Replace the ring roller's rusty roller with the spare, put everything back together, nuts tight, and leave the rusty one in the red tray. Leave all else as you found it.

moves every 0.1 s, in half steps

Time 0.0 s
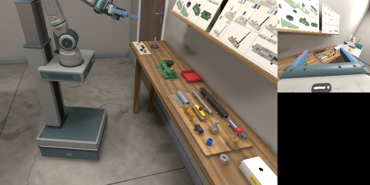C536 R495579535585508449454466418110e366536559

hold
B500500498
B500500492
B501500484
B501500474
R501500498 B502500466
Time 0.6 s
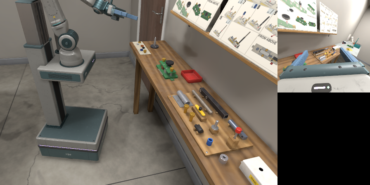C536 R494579531584508446451466420110e366536560

B502500458
B503500451
B503500445
B503500438
R499500497 B503500432
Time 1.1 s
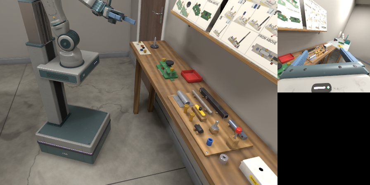C536 R488579510573508432438466429110e367536562

B504500426
B504500422
B504500418
B504500414
B505500411
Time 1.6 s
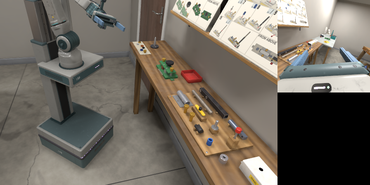C536 R471579482552508415421466449110e368536564

B505500409
B505500408
B505500407
B505500408
B505500410
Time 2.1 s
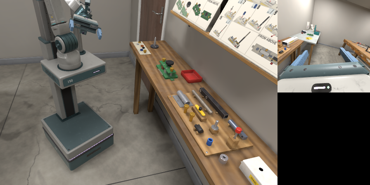C536 R444579456523508403409466476110e371536566

B504500412
B504500415
B504500418
B504500423
B504500428
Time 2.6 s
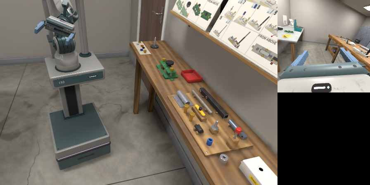C536 R415579442497508400406466500110e374536567

B504500435
B504500442
B503500448
R502500501 B502500455
B502500463
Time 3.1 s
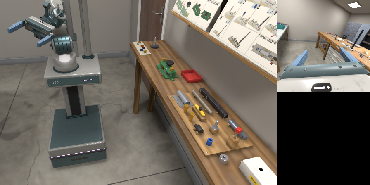C536 R389579436474508404409466521110e377536568

B502500472
B501500480
B501500488
R502498501 B502500498
B508500508
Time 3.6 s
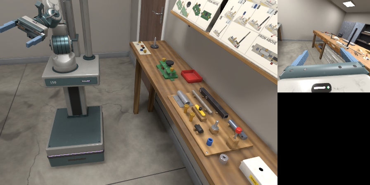C536 R381579436468508406410466527110e378536567

B518500520
B531501531
R501502496 B542502541
B551502550
R503502499 B558503557
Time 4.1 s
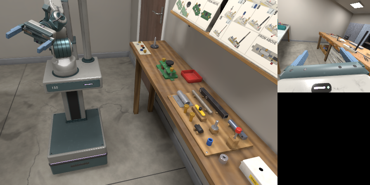C536 R399579421479508402408466517110e380536551

B565504563
B570504569
B572504570
B572505571
B571505571
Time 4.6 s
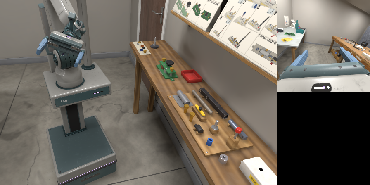C536 R441579395503508400406466495110e392536517

B567504567
B562504559
B555503553
B546502545
B536502534
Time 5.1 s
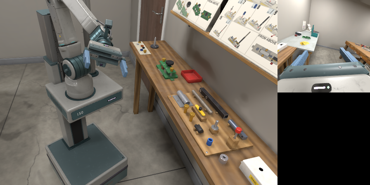C536 R481580381523508403409466475110e408536490

B524501524
R497498501 B513501512
R496498501
R496498501
hold
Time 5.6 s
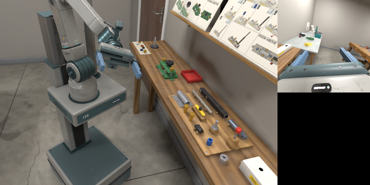C536 R489579379527508404410466472110e412536485

hold
hold
hold
B500500501
B500500506
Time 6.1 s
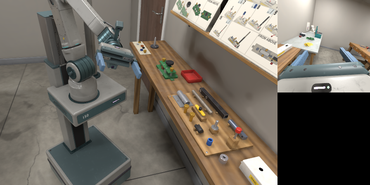C536 R490579379528508404411466471110e412536485

B500500515
B500500529
B500500541
R502500501 B500500552
B500500561
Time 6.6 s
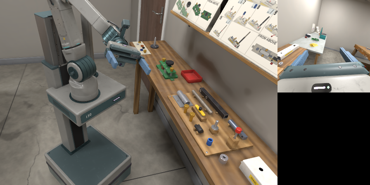C536 R498579385535508407413466464110e412536484

B500500568
R499500502 B500500575
B500500580
B500500585
R502500501 B499500586
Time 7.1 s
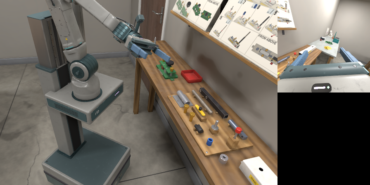C536 R522579410560508420427466441110e411536481

B499500587
B499500586
B500500583
B500500578
B500500571
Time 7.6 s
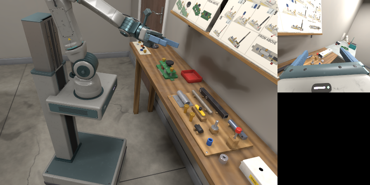C536 R538579441580508441447466423110e412536477

B499500563
R499500497 B499500554
B499500544
B500500533
B500500521
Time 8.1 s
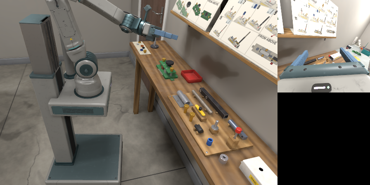C536 R543579462590508456461466414110e412536475

R501500498 B500500510
hold
hold
hold
R507502523534498492497 B500500500
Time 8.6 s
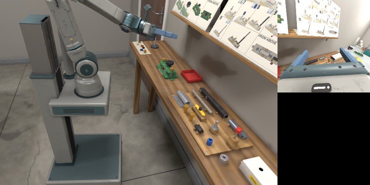C536 R543579464590508458463467413110e412536475

R514504549571498483494
R520506569597500479500
R522510574605502480496
R523512577611506481500
R523514579612510484497
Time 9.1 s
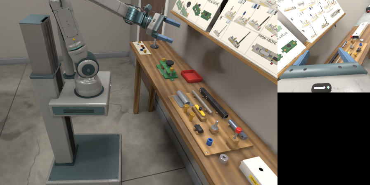C536 R549581482592524470462551423097e416535473

R523514579612514486500
R521514578613518488496
R521518578612520492500
R521520578611524496497
R522522576609528500500
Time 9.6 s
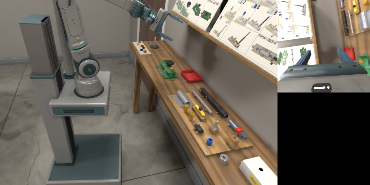C536 R554586502590540484461592507090e425534475

R520524576610532504496
R518528575609534508500
R518530575606536509497
R518534573605540513500
R517538571604544517496
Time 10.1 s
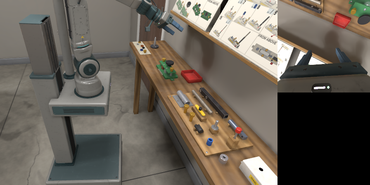C536 R559593521584554500473541587079e435533480

R516542568601548520500
R514546568600550524497
R513550565596552527500
R512554561595554531496
R511558556592558534500
